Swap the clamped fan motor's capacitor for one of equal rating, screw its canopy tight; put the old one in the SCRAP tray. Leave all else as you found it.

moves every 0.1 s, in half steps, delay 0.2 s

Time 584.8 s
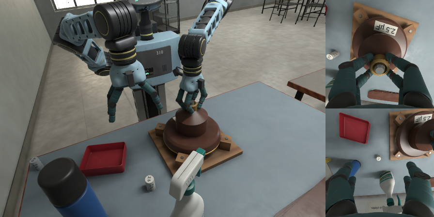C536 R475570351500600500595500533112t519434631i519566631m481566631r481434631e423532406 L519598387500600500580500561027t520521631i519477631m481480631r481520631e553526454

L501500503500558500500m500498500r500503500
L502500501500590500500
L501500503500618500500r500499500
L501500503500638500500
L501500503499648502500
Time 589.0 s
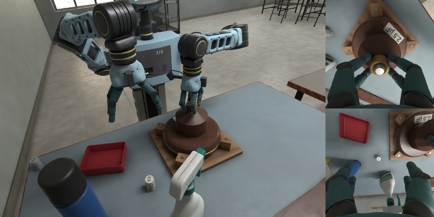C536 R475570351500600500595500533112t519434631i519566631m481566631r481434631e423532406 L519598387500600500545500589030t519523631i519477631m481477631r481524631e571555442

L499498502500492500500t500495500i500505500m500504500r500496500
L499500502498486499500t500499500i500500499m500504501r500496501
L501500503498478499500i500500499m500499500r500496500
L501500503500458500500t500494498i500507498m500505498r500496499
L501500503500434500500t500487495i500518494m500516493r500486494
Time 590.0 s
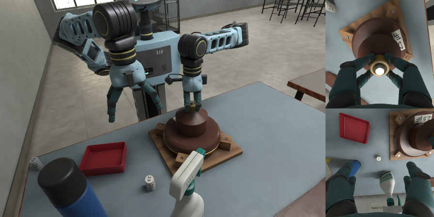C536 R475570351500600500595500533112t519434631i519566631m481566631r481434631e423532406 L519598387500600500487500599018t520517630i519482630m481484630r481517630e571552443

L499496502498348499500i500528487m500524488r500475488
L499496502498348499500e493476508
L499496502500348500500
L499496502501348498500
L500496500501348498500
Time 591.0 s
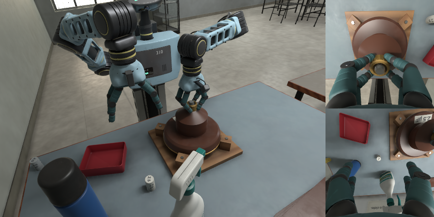C536 R475570351500600500595500533112t519434631i519566631m481566631r481434631e423532406 L519598387500600500423500437017t519516630i519483631m481484630r481516630e569544446

L502494501501348498500
L502494501498348499500
L502494501498348499500
L501494503500348500500e477468512
L501492503500348500500
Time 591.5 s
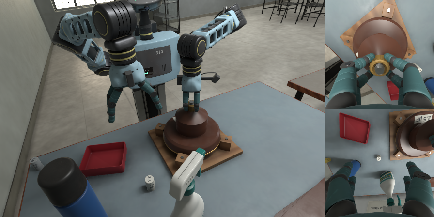C536 R475570351500600500595500533112t519434631i519566631m481566631r481434631e423532406 L519598387500600500503500400017t520516630i519483631m481484630r481516630e566538448

L501492503500348500500
L501492503501350498500
L501492503501350498500
L501492503501350498500
L501492503498348499500e463468516
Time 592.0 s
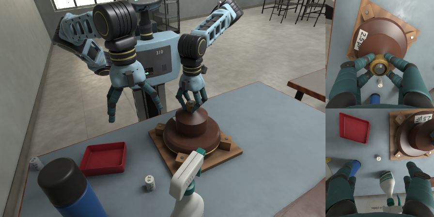C536 R475570351500600500595500533112t519434631i519566631m481566631r481434631e423532406 L519598387500600500586500450017t520516630i519483631m481484630r481516630e561532451

L501490503498352499500
L500490504498370499500i501528486m501524488r501475487
L500490504500396500500
L501490503500432500500
hold
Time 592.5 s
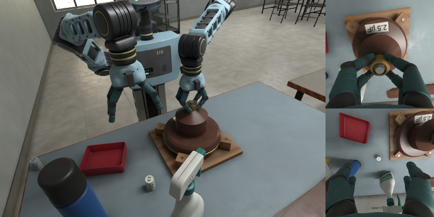C536 R475570351500600500595500533112t519434631i519566631m481566631r481434631e423532406 L519598387500600500588500548017t520516630i519483631m481484630r481516630e555526454

hold
hold
hold
hold
L500498504
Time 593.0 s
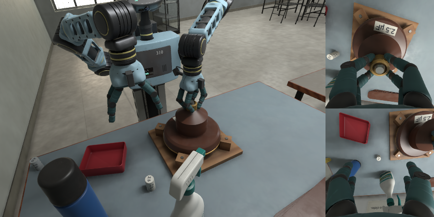C536 R475570351500600500595500533112t519434631i519566631m481566631r481434631e423532406 L519598387500600500579500561017t520516630i519483631m481485630r481516630e553525454

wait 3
L498494503t499486494i501524488m501521490r501478489
L498492503t499494498i500511496m500509497r500490496
L498490503t500501500i500499500m500499500r500501500
L498490503500504500500t500502500i500497500m500497500r500503500
L498492503500508500500t500504500i500496500m500496500r500504500
L500494504500516500500t499508500i500492500m500492500r500508500
L501498503500534500500t499509500m500491500r500508500
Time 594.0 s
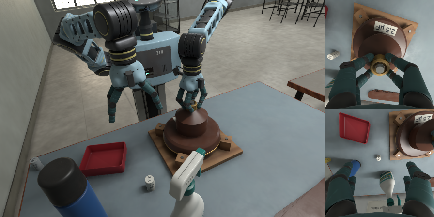C536 R475570351500600500595500533112t519434631i519566631m481566631r481434631e423532406 L519597387500600500580500560024t520520631i519479631m481481631r481520631e553525454

L501500503500556500500t499506500i500496500r500506500
L502500501500590500500t500502500m500497500r500502500
L501500503500618500500
L501500503500638500500
L501500503500648500500
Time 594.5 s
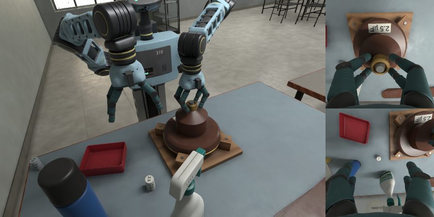C536 R475570351500600500595500533112t519434631i519566631m481566631r481434631e423532406 L519597387500600500599500512037t519527631i519474631m481473631r481527631e557528453

L501500503499652502500
L501500503499652502500e525532485
L501500503499652502500
L501500503500652500500
L501500503500654500500
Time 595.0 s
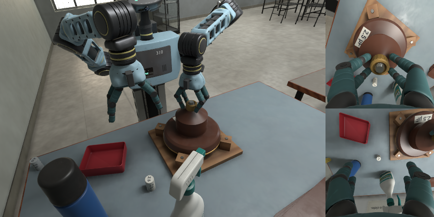C536 R475570351500600500595500533112t519434631i519566631m481566631r481434631e423532406 L519597387500600500571500429037t519527631i519474631m481473631r481527631e563534450

L501500503499654502500
L501500503499654502500e517528487
L501500503499652502500
L499500502499652502500
L499500502500652500500
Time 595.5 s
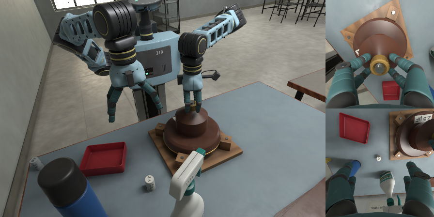C536 R475570351500600500595500533112t519434631i519566631m481566631r481434631e423532406 L519597387500600500475500403037t519527631i519474631m481473631r481527631e567540447

L501500503500654500500
L501500503500654500500e509528489
L501500503499654502500
L501500503499654502500
L500500504499654502500
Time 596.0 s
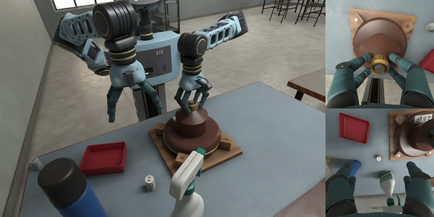C536 R475570351500600500595500533112t519434631i519566631m481566631r481434631e423532406 L519597387500600500402500481037t519527631i519474631m481473631r481527631e569546445

L501500503499654502500e505522491
L501500503500652500500
L499500502500652500500
L499500502500652500500
L499500502502654501500
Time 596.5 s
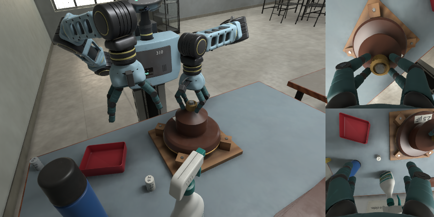C536 R475570351500600500595500533112t519434631i519566631m481566631r481434631e423532406 L519597387500600500426500567037t519527631i519474631m481473631r481527631e570550444

L501500503502654501500e502520492
L501500503502650501500
L501500503499630502500
L501500503499606502500
L499500502500568500500
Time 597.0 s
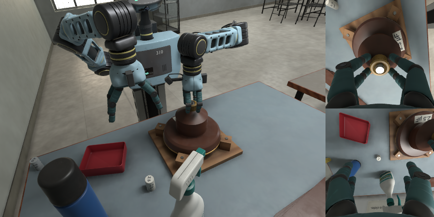C536 R475570351500600500595500533112t519434631i519566631m481566631r481434631e423532406 L519597387500600500517500599037t519527631i519474631m481473631r481527631e571554442

L499500502500536500500
hold
hold
L501500503500502500500
hold
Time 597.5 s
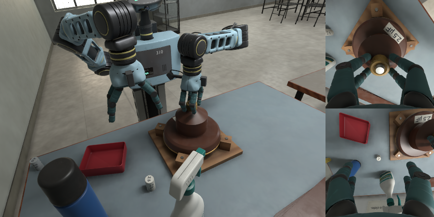C536 R475570351500600500595500533112t519434631i519566631m481566631r481434631e423532406 L519598387500600500545500589037t519527631i519474631m481473631r481527631e571555442

L501498503
Lt500496501i500505500m500504501r500496501
hold
L500498504500498500500t500495500i500505500m500504500r500496500
Lt500494500i500505500m500505500r500495500
L501500503500496500500t500494500i500505500m500506500r500494500
L501500503500494500500t500494500i500502500
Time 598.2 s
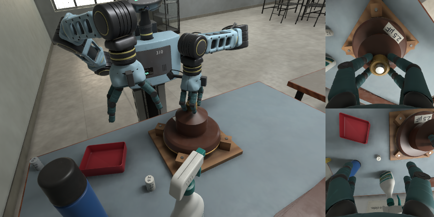C536 R475570351500600500595500533112t519434631i519566631m481566631r481434631e423532406 L519597387500600500545500589028t519523631i519478631m481477631r481523631e571555442

L501500503500492500500t500499500i500500499m500505500r500495500
L501500503500486500500t500498499i500502499m500502499r500498499
L499500502500478500500t500491497i500514496m500513496r500488496
L499500502500458500500t500485494i500522492m500521491r500481492
L499498502498434499500t499485494i500522491m500521491r500480492
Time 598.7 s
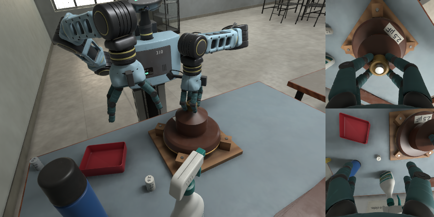C536 R475570351500600500595500533112t519434631i519566631m481566631r481434631e423532406 L519598387500600500539500592021t519518631i519480631m481481631r481518631e571555442

L501498503498404499500t499487495e497484505
L501498503498378499500i500520492
L501498503500362500500t499486494i500522490m500522490r500478490
L501498503500354500500t499484493i500525488m500524488r500476488
L501496503500350500500t499482492i500528486m500527486r500473486e494478506
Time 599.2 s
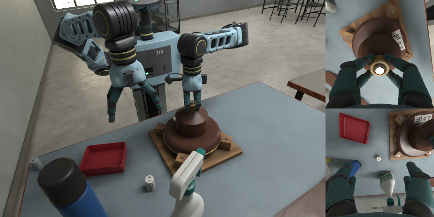C536 R475570351500600500595500533112t519434631i519566631m481566631r481434631e423532406 L519598387500600500477500597017t519516630i519483631m481483631r481516631e571553443

L501496503500348500500
L501496503501348498500
L501498503501348498500m500526487
L499498502499348497500e490476506
L501498503499350497500
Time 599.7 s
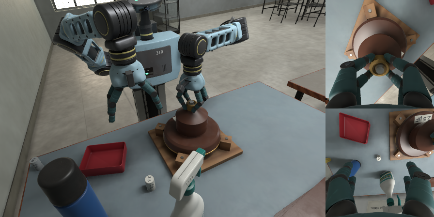C536 R475570351500600500595500533112t519434631i519566631m481566631r481434631e423532406 L519597387500600500405500532016t519516630i519483631m481483630r481516630e570549444

L501496503498350499500
L500496504500350500500
L501496503500348500500e485472510
L501496503501348498500
L499496502501348498500
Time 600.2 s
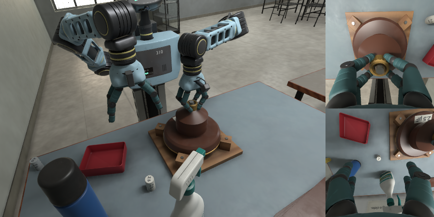C536 R475570351500600500595500533112t519434631i519566631m481566631r481434631e423532406 L519597387499600500423500437016t519515630i519483631m481483630r481516630e569544446

L499496502501350498500
L501496503499350497500
L501498503499350497500
L500496504498348499500e480468511
L500496504500348500500
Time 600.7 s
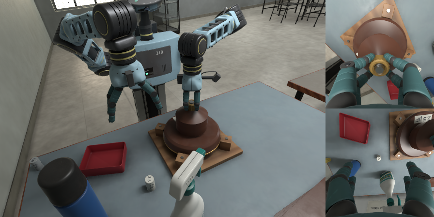C536 R475570351500600500595500533112t519434631i519566631m481566631r481434631e423532406 L519597387500600500503500400016t519515630i519483631m481483630r481516630e566539448

L499496502500348500500
L499496502500350500500
L499496502500350500500e468468511
L501496503500350500500
L501496503500348500500
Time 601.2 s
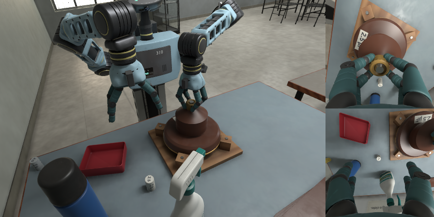C536 R475570351500600500595500533112t519434631i519566631m481566631r481434631e423532406 L519597387500600500587500450016t519515630i519483631m481483630r481516630e561532451

L501496503500352500500
L501496503501370498500
L501496503500396500500
L501496503500432500500t499484493
hold
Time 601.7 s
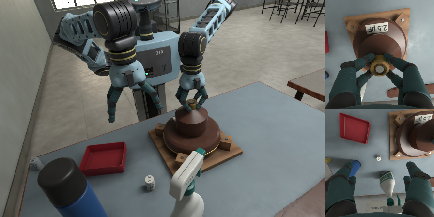C536 R475570351500600500595500533112t519434631i519566631m481566631r481434631e423532406 L519597387500600500590500543016t519515630i519483631m481483630r481516630e555527453

hold
Lt499486495i500524489m500523489r500477489
Lt499489496i500520492m500519492r500481492
hold
R500500504500496500500t500506500i500494500m500494500r500506500 L499496502
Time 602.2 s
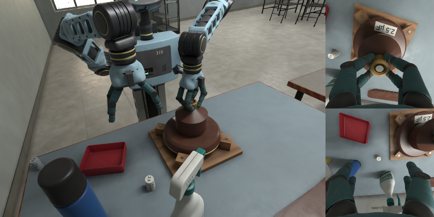C536 R475570351500600500595500533112t519434631i519566631m481566631r481434631e423532406 L519596387500600500579500562017t519516630i519482631m481483630r481516630e554526454

R497500505500480500500t500512500i500488500m500488500r500512500 L499484502
R494502510500458500500t500512500 L499466502
R491504516500426500500t500511500i500489500m500489500r500511500 L501442503
R485508521500398500500t500511500i500489500m500489500r500511500 L500422504t499488496i500521491r500480491
R483508525500374500500t500511500i500489500m500489500r500511500 L500408504t499486495i500524489m500522490r500477489
R482510527500358500500t500511500i500490500m500490500r500510500 L500402504t499484494i500526487m500525488r500475487
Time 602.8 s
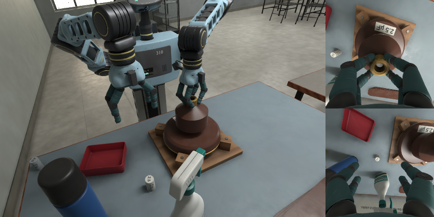C536 R474571353500600500579500561083t519451631i519551632m481551632r481449632e420532405 L519589387500600500579500561016t519516630i519483631m481484630r481516630e554525455

R481510528500350500500t500511500i500490500m500490500r500510500e462514494 L499398502t499484493i500527486m500526487r500473486
R481510528500348500500t500511500i500489500m500489500r500511500e462514494 L499400502
R481510528500346500500t500510500i500489500m500489500r500511500e462516494 L501408503r500474486
R483510529500346500500t500505499i500490499m500490499r500510499e465518493 L500422504
R483510529500346500500t500503499i500495499m500495499r500505499 L500448504
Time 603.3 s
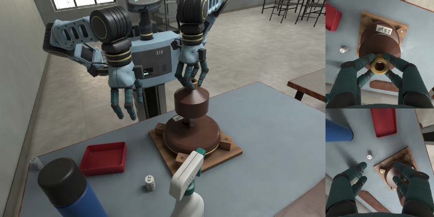C536 R470573358500600500483500599048t519469631i519534632m481534632r481466632e412535404 L519569387500600500579500562015t520515630i519484630m481484630r481516630e551522457

R481510528500346500500t500503499i500496499m500496499r500504499 L501470503
R481510528500346500500t500507499i500491498m500491498r500509498
R481510528500346500500t500502500i500497500m500497500r500503500
R481510528500346500500t500498501i500501501m500501501r500499501e471524495
R483510529500346500500e471522497
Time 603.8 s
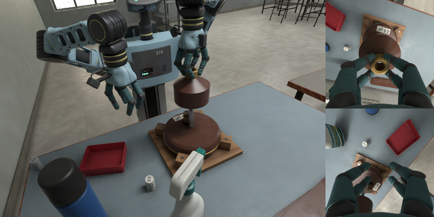C536 R467575362500600500411500545035t519475630i519526630m481526630r481474630e404540403 L519564387500600500579500561015t520515630i519484630m481484630r481516630e549522457

R481510528500350500500e474520497
R484510528500360500500
R487508522500382500500
R490506517500408500500
R493502512502442501500
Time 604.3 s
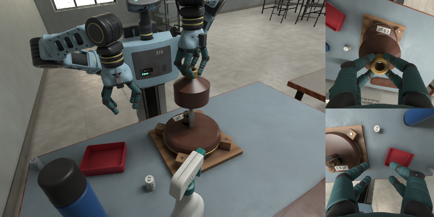C536 R463578368501600500416500446041t519471631i519529631m481529631r481471631e398544403 L519564387500600500579500561015t520515630i519484630m481484630r481516630e549522457

hold
hold
R501500503500496500500
hold
hold
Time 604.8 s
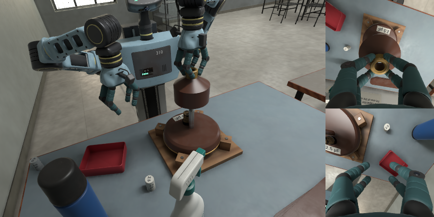C536 R462578368500600500428500431041t519471631i519529631m481529631r481471631e397545402 L519564387500600500579500562015t520515630i519484630m481484630r481516630e549522457

R515500511 L518492506
R532502521 L541486510
R555506537 L578486513
R576508549 L611492516
R596512561e561480491 L636498521
R611514567500498500500e575476490 L647500521
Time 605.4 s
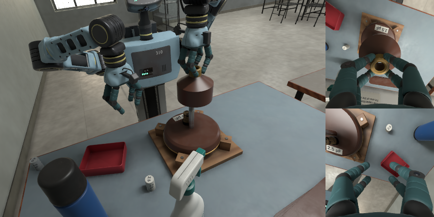C536 R467579371500600500428500431041t519471631i519529631m481529631r481471631e401544401 L526562388500600500579500562015t520515630i519484630m481484630r481516630e554522459

R619516574 L651500523e578522529
R622516576 L651500523t498485494i501527486m501526487r501474486
R622516576 L651500523i501527486m501526487r501474486
R621516575 L645500522i501527486m501526487r501474486e563536516
R614516571 L623500519i501527486m501526487r501474486e551534509
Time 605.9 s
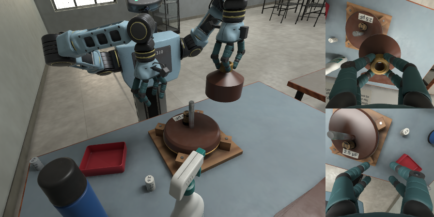C536 R489582384499600500428500430041t519471631i519529631m481529631r481471631e417540400 L554562392499600500579501561015t520515630i519484630m481484630r481516630e569525466

R602514567498498499500 L596500514i501527486m501526487r501474486
R583512553 L561500510i501527486m501526487r501474486
R561508542 Li501527486m501526487r501474486
R536504526501500498500 Li502527486m502526487r501474486
Li502527486m502526487r502474486
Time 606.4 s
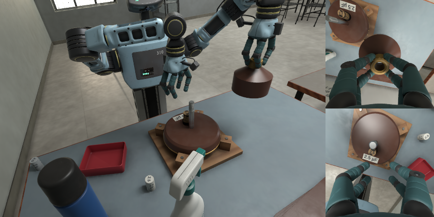C536 R511585397499600499429499430041t519471631i519529631m481529631r481471631e435539402 L576563394499600500579501561015t520515630i519484630m481484630r481516630e576530468

Li502527486m502526487r502474486
Li502527486m502526487r502474486
Li502527486m502526487r502474486
Li502527486m502526487r502474486
R496500502 Li502527486m502526487r502474486
Li502527486m502526487r502474486
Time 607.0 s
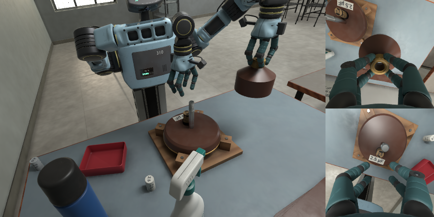C536 R513585399500600500429500430041t519471631i519529631m481529631r481471631e437539402 L576563394500600500579500561015t520515630i519484630m481484630r481516630e576530468

L495496501i502527486m502526487r502474486
L493496500i502527486m502526487r502474486
Li502527486m502526487r502474486
Li502527486m502526487r502474486
Li502527486m502526487r502474486
Li502527486m502526487r502474486
Li502527486m502526487r502474486
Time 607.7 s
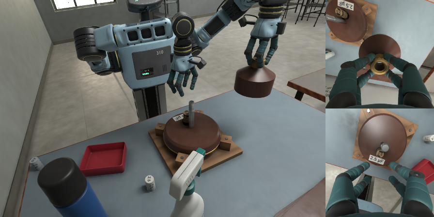C536 R513585399500600500429500430041t519471631i519529631m481529631r481471631e437539402 L575562394500600500579500561015t520515630i519484630m481484630r481516630e576530468

Li502527486m502526487r502473486
R497508501 Li502527486m502526487r502473486
R497524501 Li502527486m502526487r502473486
R496548500 Li502527486m502526487r502474486
R496572500e495520485 L496498502i502527486m502526487r502473486
R496588500 Li502527486m502526487r502473486
R495596501 Li502527486m502526487r502473486
R496592502 Li502527486m502526487r502473486
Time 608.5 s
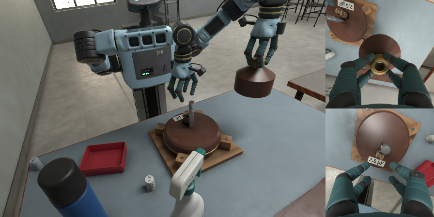C536 R513595398500600500429500430041t519471631i519529631m481529631r481471631e436542400 L575562394500600500579500561015t520515630i519484630m481484630r481516630e576530468

R496582502 Li502527486m502526487r502473486
R496566502 Li502527486m502526487r502473486
R496552502 Li502527486m502526487r502473486
R498536503 Li502527486m502526487r502473486
R496522502 Li502527486m502526487r502473486
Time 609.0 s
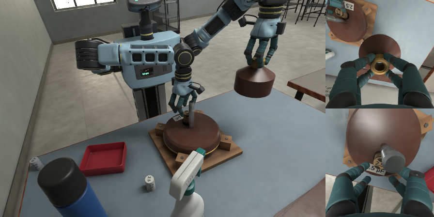C536 R513610399500600500429500430041t519471631i519529631m481529631r481471631e437547397 L575562394500600500579500561015t520515630i519484630m481484630r481516630e576530468

Li502527486m502526487r502473486
Li502527486m502526487r502473486
Li502527486m502526487r502473486
Li503527486m503526487r502473486
Lt498486494i503527485m503526486r503473485
Li503527485m503526486r503473485
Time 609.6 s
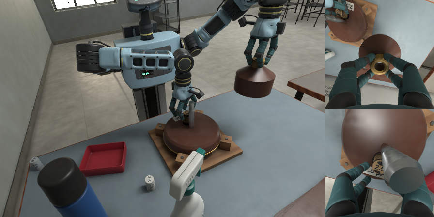C536 R513613399500600500429500430041t519471631i519529631m481529631r481471631e437549397 L575562394500600500579500561015t520515630i519484630m481484630r481516630e576530468

Li503527486m503526487r503473486
R496496502 Li503527486m503525487r503473486
Li503527486m503525487r503473486
Li503527486m503525487r503473486
Li503527486m503525487r503473486
Li503527486m503525487r503473486
